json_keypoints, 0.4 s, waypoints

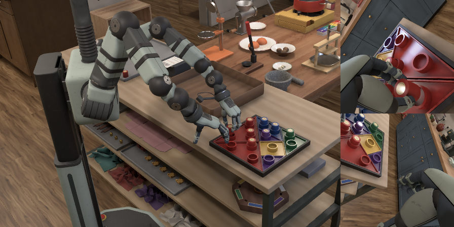R 433 -360 203, 0 0 -100, 100 0 0, 81, tips 13 -10 103, 18 89 104, 3 90 105, -11 90 102. L 557 -117 70, 0 -1 -100, -56 83 0, 23, tips 13 -20 105, 21 -56 106, 5 -56 105, -9 -37 47. Base. Camera 244 -1502 1039, 5 85 -53, 99 -11 -9
{"right": {"points": [433.7, -360.1, 322.8, 382.9, -359.7, 203.0, 483.5, -359.8, 202.7], "thumb": [12.6, -10.4, 103.3], "index": [17.7, 89.0, 104.3], "middle": [3.3, 89.6, 105.3], "ring": [-10.5, 89.9, 102.2]}, "left": {"points": [556.8, -115.7, 190.3, 544.7, -98.7, 70.2, 568.5, -134.4, 70.4], "thumb": [13.2, -20.4, 104.5], "index": [20.6, -56.3, 105.9], "middle": [4.6, -55.5, 105.0], "ring": [-9.1, -36.6, 46.5]}, "base": [0.0, 0.0, 0.000]}

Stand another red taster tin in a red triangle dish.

{"right": {"points": [433.9, -359.9, 322.7, 383.1, -359.7, 202.9, 483.7, -359.7, 202.5], "thumb": [12.5, -10.3, 103.3], "ring": [-10.6, 89.9, 102.2]}, "left": {"points": [561.0, -108.6, 180.0, 550.6, -100.0, 59.9, 566.3, -123.5, 60.2], "thumb": [15.0, -35.3, 100.5], "index": [19.1, -47.0, 103.6], "middle": [5.3, -49.5, 102.3]}}
